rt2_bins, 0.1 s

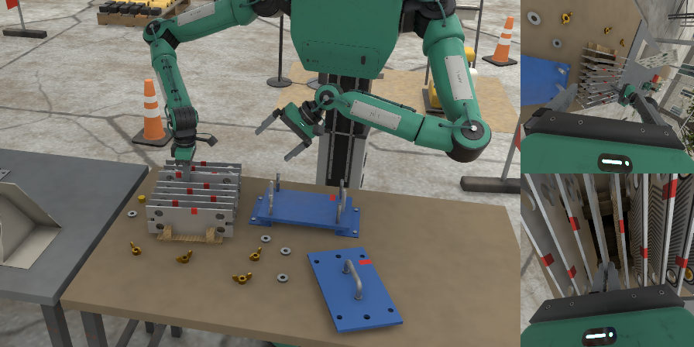R 399 -413 964, 1 0 -100, 96 27 1, 5. L 426 -115 1157, 25 -66 -71, 25 -66 71, 110. Base. Camera 1679 280 1879, -80 -28 -53, -34 94 1

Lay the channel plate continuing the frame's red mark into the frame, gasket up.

0 128 128 146 128 128 127 254 128 128 128 128 128 128 0 128 128 128
